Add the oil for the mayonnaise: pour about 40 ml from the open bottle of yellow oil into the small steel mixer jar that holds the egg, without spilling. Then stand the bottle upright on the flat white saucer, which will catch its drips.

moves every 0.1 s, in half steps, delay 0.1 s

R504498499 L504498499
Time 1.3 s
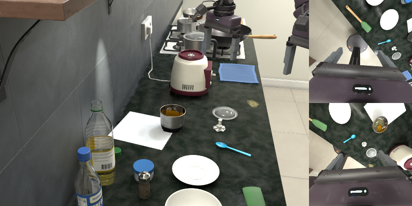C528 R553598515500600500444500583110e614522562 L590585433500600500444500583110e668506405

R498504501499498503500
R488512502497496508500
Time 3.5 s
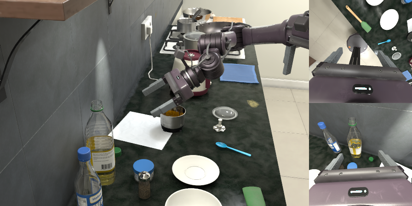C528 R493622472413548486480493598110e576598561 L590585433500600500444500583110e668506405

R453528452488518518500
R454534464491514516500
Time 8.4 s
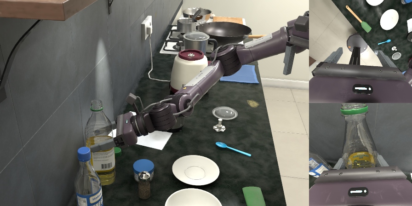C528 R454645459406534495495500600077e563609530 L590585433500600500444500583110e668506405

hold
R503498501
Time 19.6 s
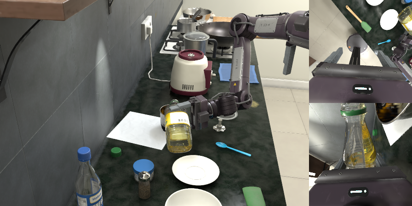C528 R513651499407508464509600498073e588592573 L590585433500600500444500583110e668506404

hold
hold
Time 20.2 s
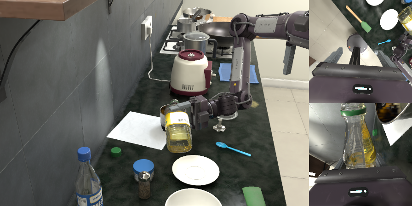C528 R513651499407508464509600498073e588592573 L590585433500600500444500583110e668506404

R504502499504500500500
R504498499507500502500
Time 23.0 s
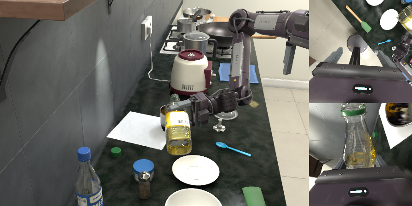C528 R513650499407512466508599512073e586588573 L590585433500600500444500583110e668506404

hold
hold
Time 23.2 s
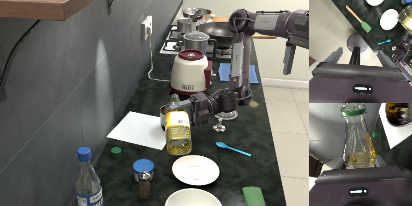C528 R513650499407512466508599512073e586588573 L590585433500600500444500583110e668506404

hold
hold
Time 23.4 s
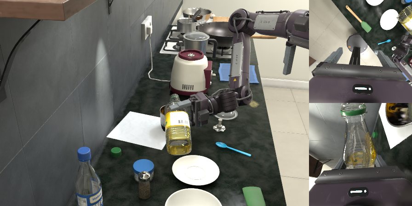C528 R513650499407512466508599512073e586588573 L590585433500600500444500583110e668506404

hold
hold
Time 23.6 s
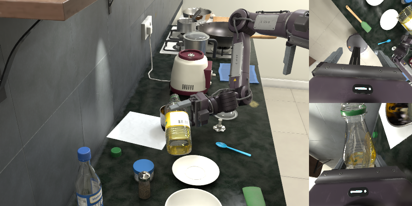C528 R513650499407512466508599512073e586588573 L590585433500600500444500583110e668506404

hold
hold
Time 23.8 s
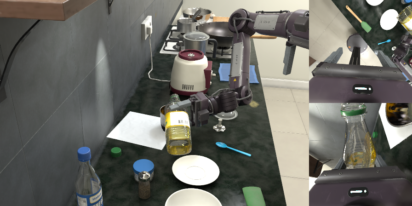C528 R513650499407512466508599512073e586588573 L590585433500600500444500583110e668506404

hold
hold
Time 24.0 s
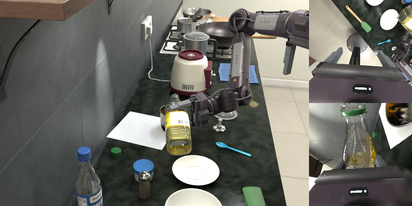C528 R513650499407512466508599512073e586588573 L590585433500600500444500583110e668506404

hold
hold
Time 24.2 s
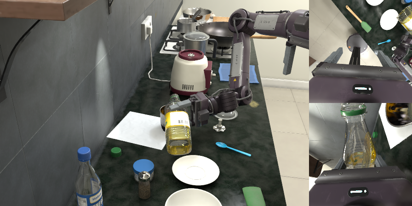C528 R513650499407512466508599512073e586588573 L590585433500600500444500583110e668506404

hold
hold
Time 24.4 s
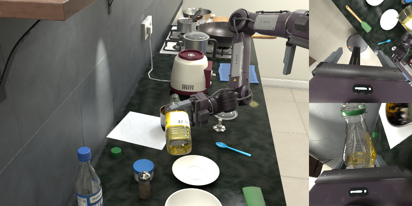C528 R513650499407512466508599512073e586588573 L590585433500600500444500583110e668506404

hold
hold
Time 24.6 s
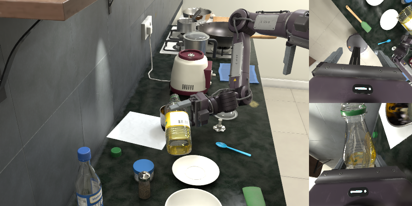C528 R513650499407512466508599512073e586588573 L590585433500600500444500583110e668506404

hold
hold
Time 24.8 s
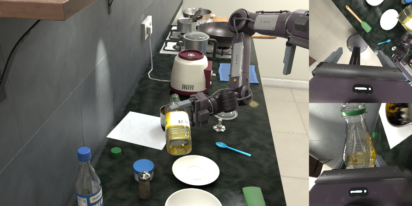C528 R513650499407512466508599512073e586588573 L590585433500600500444500583110e668506404

hold
hold
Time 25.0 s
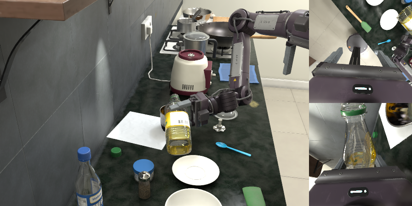C528 R513650499407512466508599512073e586588573 L590585433500600500444500583110e668506404

hold
hold
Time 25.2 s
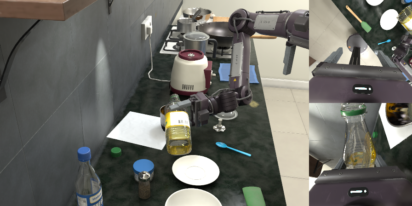C528 R513650499407512466508599512073e586588573 L590585433500600500444500583110e668506404

hold
hold
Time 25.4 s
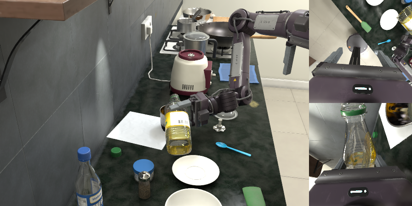C528 R513650499407512466508599512073e586588573 L590585433500600500444500583110e668506404

hold
hold
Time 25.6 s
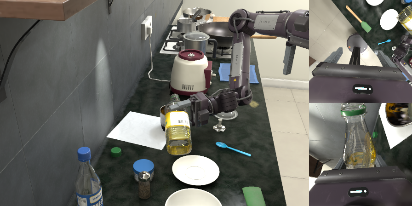C528 R513650499407512466508599512073e586588573 L590585433500600500444500583110e668506404

hold
hold
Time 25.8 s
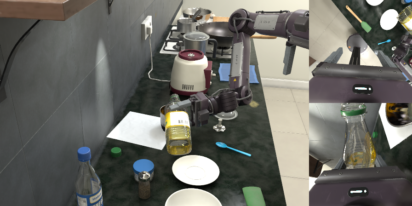C528 R513650499407512466508599512073e586588573 L590585433500600500444500583110e668506404

hold
hold
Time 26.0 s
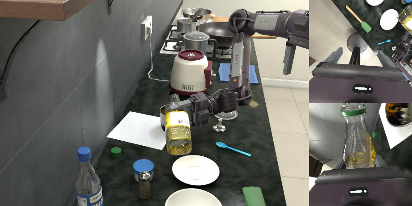C528 R513650499407512466508599512073e586588573 L590585433500600500444500583110e668506404

hold
hold
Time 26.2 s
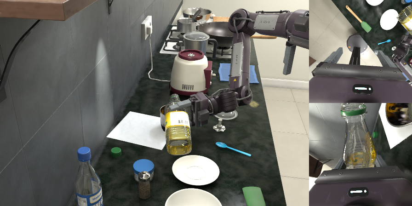C528 R513650499407512466508599512073e586588573 L590585433500600500444500583110e668506404

hold
hold
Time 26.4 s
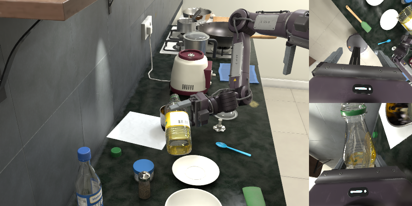C528 R513650499407512466508599512073e586588573 L590585433500600500444500583110e668506404

hold
hold
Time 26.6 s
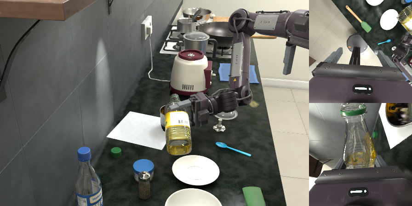C528 R513650499407512466508599512073e586588573 L590585433500600500444500583110e668506404

hold
hold
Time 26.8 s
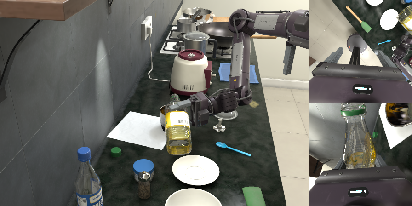C528 R513650499407512466508599512073e586588573 L590585433500600500444500583110e668506404

hold
hold
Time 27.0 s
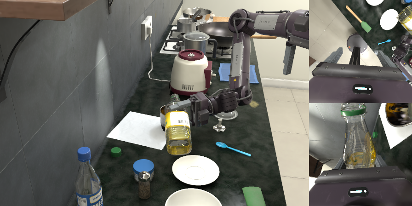C528 R513650499407512466508599512073e586588573 L590585433500600500444500583110e668506404

hold
hold
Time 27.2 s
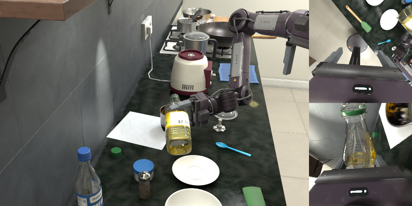C528 R513650499407512466508599512073e586588573 L590585433500600500444500583110e668506404

hold
hold
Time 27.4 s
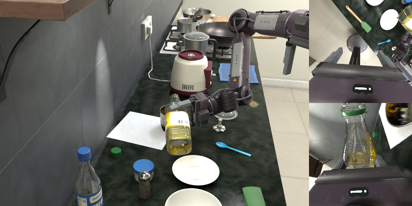C528 R513650499407512466508599512073e586588573 L590585433500600500444500583110e668506404

hold
hold
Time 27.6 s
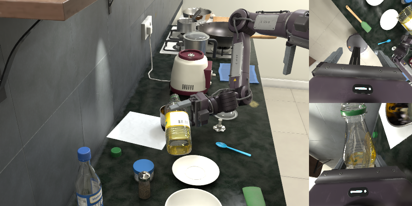C528 R513650499407512466508599512073e586588573 L590585433500600500444500583110e668506404

hold
hold
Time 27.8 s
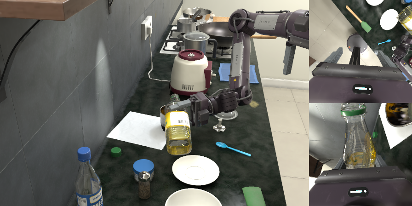C528 R513650499407512466508599512073e586588573 L590585433500600500444500583110e668506404

hold
hold
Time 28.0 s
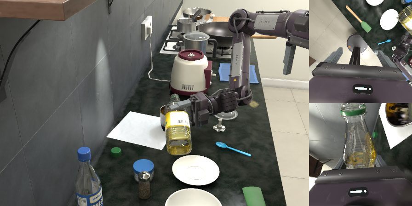C528 R513650499407512466508599512073e586588573 L590585433500600500444500583110e668506404

hold
hold
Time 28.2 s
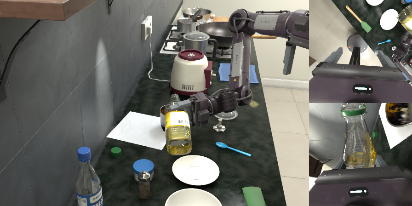C528 R513650499407512466508599512073e586588573 L590585433500600500444500583110e668506404

hold
hold
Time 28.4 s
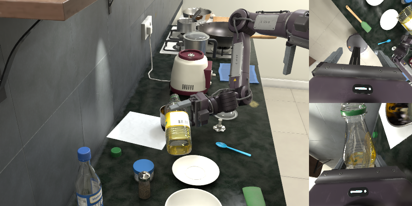C528 R513650499407512466508599512073e586588573 L590585433500600500444500583110e668506404

hold
hold
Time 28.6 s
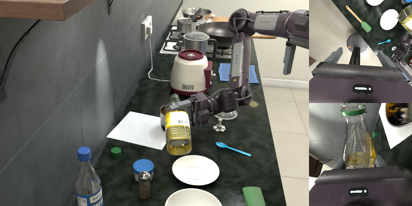C528 R513650499407512466508599512073e586588573 L590585433500600500444500583110e668506404

hold
hold
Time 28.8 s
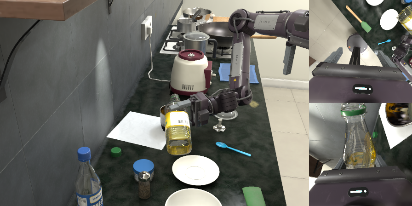C528 R513650499407512466508599512073e586588573 L590585433500600500444500583110e668506404

hold
hold
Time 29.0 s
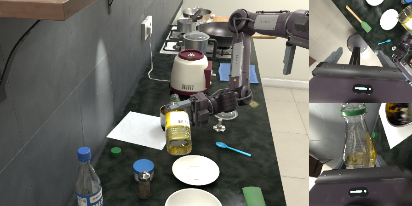C528 R513650499407512466508599512073e586588573 L590585433500600500444500583110e668506404

hold
hold
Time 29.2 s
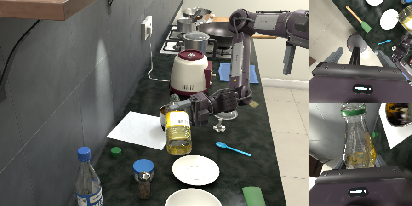C528 R513650499407512466508599512073e586588573 L590585433500600500444500583110e668506404

R506490498502500499500
R506482498506500500500
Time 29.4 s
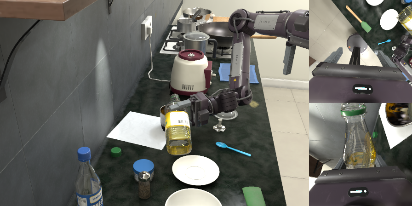C528 R513650499407512466508599512073e586588573 L590585433500600500444500583110e668506404

R503468497515500501500
R503458492522500502500
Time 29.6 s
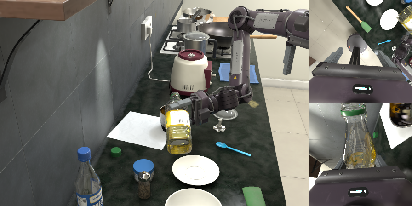C528 R514648498407514466509598517073e586585573 L590585433500600500444500583110e668506404

R503448490529500502500
R505444490530500501500
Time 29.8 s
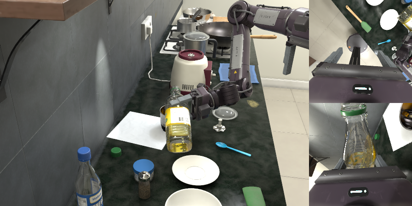C528 R513641497407518469509595530073e584576572 L590585433501600500444500583110e668506404

R504442488533500502500
R504446488535500501500
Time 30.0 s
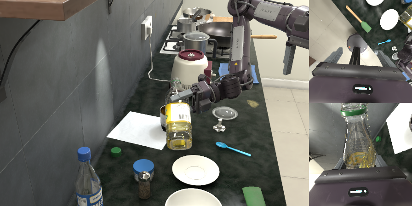C528 R514635496407522472508590543073e584568572 L590585433501600500444500583110e668506404

R504448488533500502500
R504452488531498503500
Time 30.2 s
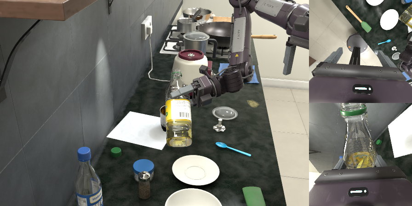C528 R514631495407525474508584553073e584564571 L590585433501600500444500583110e668506404

R505456485531496503500
R508460482532492505500
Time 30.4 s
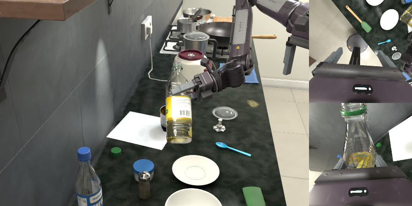C528 R514626493407528477507575566073e586555569 L590585433501600500444500583110e668506405

R510466477529486508500
R511472474525482510500e503472490
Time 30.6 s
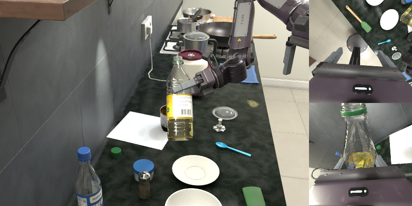C528 R514622491407529476501566575073e587551569 L590585433500600500444500583110e668506405

R513476472523478510500e501472487
R514480471521474511500
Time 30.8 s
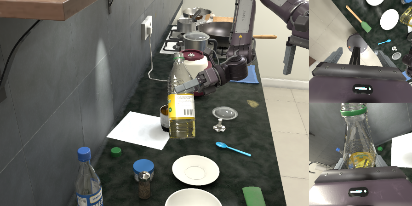C528 R515620489408528473495560580073e587549568 L590585433500600500444500583110e668506405

R516482470518472512500
R518484469518470512500
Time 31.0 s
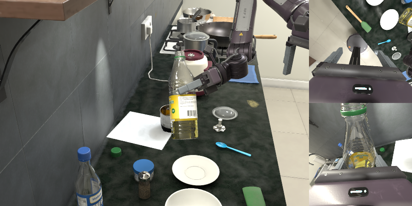C528 R516619485410527466484552584073e587546566 L590585433501600500444500583110e668506405

R518486469516470513500
R518488469515470511500
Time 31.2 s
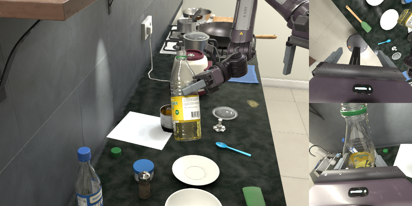C528 R518617482413526457472545585073e587543565 L590585433501600500444500583110e668506405

R518490469515470511500
R518492469513468512500
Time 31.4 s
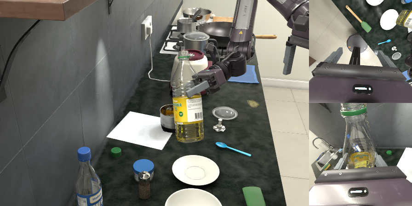C528 R520616478419525447457537583073e588541564 L590585433500600500444500583110e668506405

R519494471513468510500e497482486
R519494471513468512500
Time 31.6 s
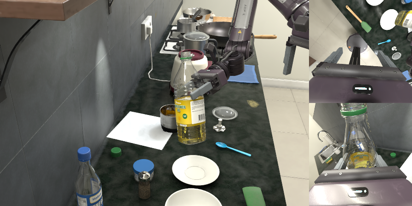C528 R521616475424525440448532579073e588540563 L590585433500600500444500583110e668506405

R521498470513468512500
R521500470513468510500
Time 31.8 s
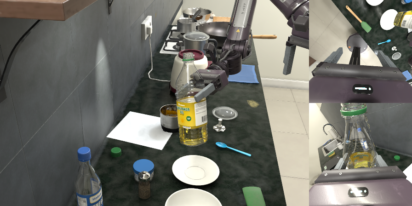C528 R523616472431525433438525574073e587538562 L590585433500600500444500583110e668506405

R521506472513468510500
R521512472513468512500
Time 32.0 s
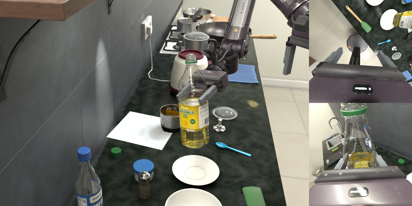C528 R525617469439526426428519566073e587537561 L590585433500600500444500583110e668506405

R522520474511470511500e479508491
R519526478510472509500e477512492
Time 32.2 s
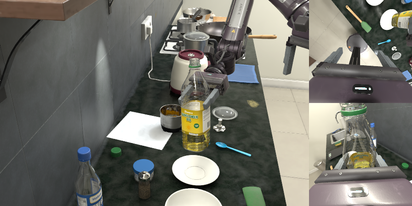C528 R527619466447528420420513558073e586538560 L590585433500600500444500583110e668506405

R517536478512474508500
R518544480510476509500
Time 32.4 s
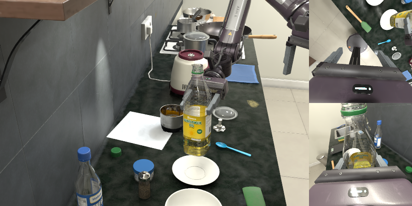C528 R529624463456530415412507547073e582542559 L590585433500600500444500583110e668506405

R516550485507482508500
R511554489506486504500e474548504
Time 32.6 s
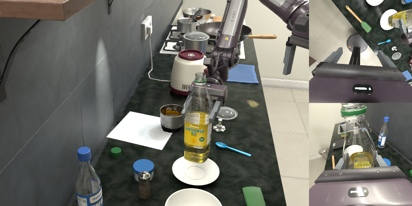C528 R530630461462532413409503541073e579547560 L590585433500600500444500583110e668506405

R509548495505490502500e480544504
R507542497
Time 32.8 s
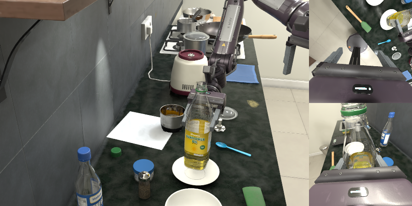C528 R531636460465533412407501537073e577552560 L590585433500600500444500583110e668506405

R507532497501498502500
R506524500
